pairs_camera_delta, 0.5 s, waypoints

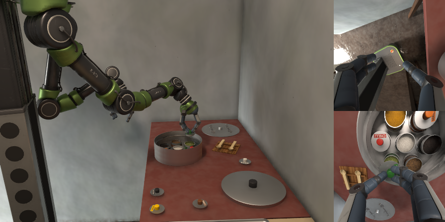R 118 95 1440, 8 95 29, -95 -1 30, 6, tips 0 -13 144, 12 11 146, -12 10 146. L -242 35 1517, -13 92 37, 93 24 -28, 58, tips 0 38 145, 12 -37 147, -12 -37 147. Base. Camera 1448, -3 -95 -30

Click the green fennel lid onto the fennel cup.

R: position x=+1 y=+52 z=+15 rotation rx=+0.9 ry=-0.7 rz=+1.7 grip=-6 thumb thumb_x=+0 thumb_y=+12 thumb_z=-5 index index_x=+0 index_y=-10 index_z=-4 middle middle_x=+0 middle_y=-11 middle_z=-5 | L: position x=+0 y=+0 z=+0 grip=+1 thumb thumb_x=+0 thumb_y=+0 thumb_z=+0 index index_x=+0 index_y=+0 index_z=+0 middle middle_x=+0 middle_y=+0 middle_z=+0
